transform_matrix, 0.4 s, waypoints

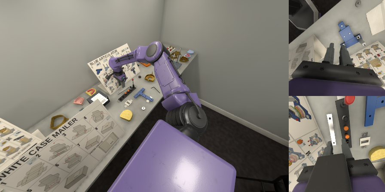R 593 -403 91, -1 0 -100, -100 5 1, 29. L 400 400 211, 0 0 -100, 69 72 0, 20. Base. Head -53 52. Camera 96 -60 673, 37 -49 -79, -80 -60 0
right matrix: -0.045 -0.999 -0.010 0.593 -0.999 0.045 0.002 -0.403 -0.002 0.010 -1.000 0.091; gripper: 0.029
left matrix: -0.723 0.690 0.001 0.400 0.690 0.723 0.002 0.400 0.001 0.002 -1.000 0.211; gripper: 0.020
base: 0.000 0.000 0.000
head: -0.924 0.905

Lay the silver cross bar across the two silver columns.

right matrix: -0.121 -0.993 0.002 0.612 -0.993 0.121 0.000 -0.389 -0.001 -0.002 -1.000 0.014
left matrix: -0.723 0.690 0.000 0.400 0.690 0.723 0.002 0.400 0.001 0.001 -1.000 0.212
